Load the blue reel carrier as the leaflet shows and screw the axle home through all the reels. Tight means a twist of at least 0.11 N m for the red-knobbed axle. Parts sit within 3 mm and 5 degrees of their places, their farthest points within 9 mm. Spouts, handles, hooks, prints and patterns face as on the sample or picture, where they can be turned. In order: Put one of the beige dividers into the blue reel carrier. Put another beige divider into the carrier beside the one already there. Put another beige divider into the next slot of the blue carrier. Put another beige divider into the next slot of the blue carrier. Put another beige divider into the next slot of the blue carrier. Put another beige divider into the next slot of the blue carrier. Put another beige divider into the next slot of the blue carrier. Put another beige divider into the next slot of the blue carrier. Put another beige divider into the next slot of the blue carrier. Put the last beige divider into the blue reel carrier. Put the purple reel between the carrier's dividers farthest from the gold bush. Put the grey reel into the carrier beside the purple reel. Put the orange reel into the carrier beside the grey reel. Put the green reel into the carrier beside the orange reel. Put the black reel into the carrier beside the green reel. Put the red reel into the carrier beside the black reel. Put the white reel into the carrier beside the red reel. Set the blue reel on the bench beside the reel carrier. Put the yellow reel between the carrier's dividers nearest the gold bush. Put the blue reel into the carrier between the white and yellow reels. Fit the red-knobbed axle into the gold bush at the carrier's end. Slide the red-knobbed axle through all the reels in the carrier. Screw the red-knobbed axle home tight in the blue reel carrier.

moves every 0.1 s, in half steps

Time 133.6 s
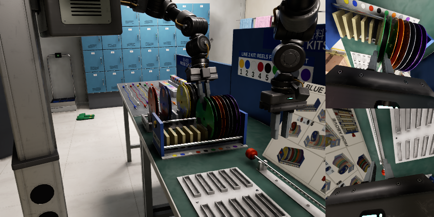C517 R580572412500600500403500475022e563465366 L540565482509594467597500525014e497469545

L500502500500502500510
L500502500502502499506
hold
hold
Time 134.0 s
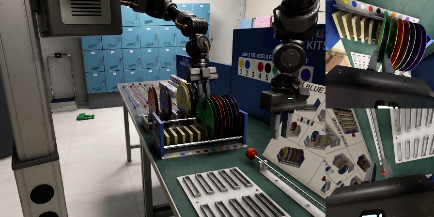C517 R580572412500600500403500475022e563465366 L540565482509594467597499525015e497469545

hold
hold
L498498504
L493478525
L488456550e484458546
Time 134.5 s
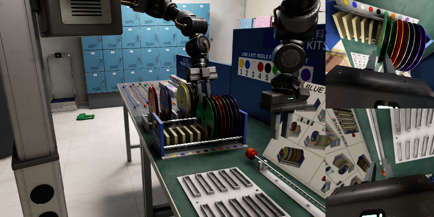C517 R580572412500600500403500475022e563465366 L540564484509594467597499524020e496468546

L483442575e474446565
L479446589e468448570
L483462599
L489476607
